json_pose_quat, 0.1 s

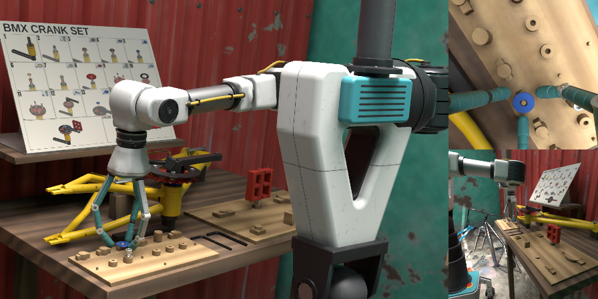R 462 128 25, 0 0 -100, -62 78 0, 37, tips 0 -25 199, 22 12 200, -22 12 199. Base. Camera -675 800 531, 76 -61 -22, -60 -79 11
{"arm": {"position": [0.462, 0.128, 0.025], "rotation": [0.001, 0.328, -0.945, 0.001], "gripper": 0.037, "thumb": [0.000, -0.025, 0.199], "index": [0.022, 0.012, 0.200], "middle": [-0.022, 0.012, 0.199]}, "base": [0.000, 0.000, 0.000]}

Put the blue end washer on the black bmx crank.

{"arm": {"gripper": 0.030, "thumb": [0.000, -0.020, 0.199], "index": [0.017, 0.010, 0.200], "middle": [-0.018, 0.010, 0.199]}}
